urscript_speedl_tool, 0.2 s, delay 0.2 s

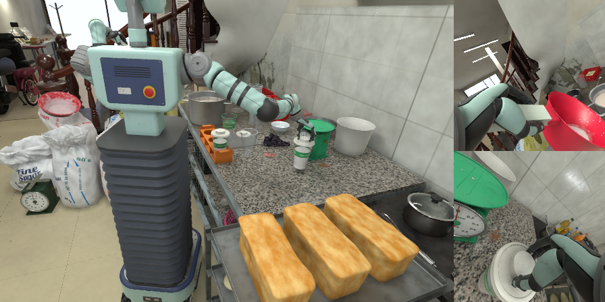R 402 538 1168, 0 100 0, 97 0 -26, 43, tips 13 11 105, 19 67 106, 3 66 105. L -588 188 1620, 31 86 41, -2 44 -90, 27, tips 13 -18 104, 17 -57 105, 3 -58 105. Base. Camera 731, 1 47 88, 100 -3 0

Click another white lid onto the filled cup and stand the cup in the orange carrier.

speedl(in_tool([0.122, -0.083, -0.046, 0.01, 0.00, -0.51]), a=5) # right
rq_move(167) # right
set_thumb([0.000, 0.000, 0.000]) # right
set_index([0.000, 0.000, 0.000]) # right
set_middle([0.000, 0.000, 0.000]) # right
speedl(in_tool([0.000, 0.000, 0.000, 0.00, 0.00, 0.00]), a=5) # left
rq_move(218) # left
set_thumb([0.000, 0.000, 0.000]) # left
set_index([0.000, 0.000, 0.000]) # left
set_middle([0.000, 0.000, 0.000]) # left
set_base([0.000, 0.000, 0.00])
